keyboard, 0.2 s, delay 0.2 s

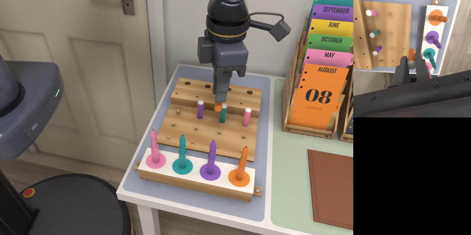R 79 342 433, 0 100 0, 10 0 -100, 15. Base. Camera 537, -1 69 73, 100 2 0

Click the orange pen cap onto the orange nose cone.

> d15 s28 q4 x14
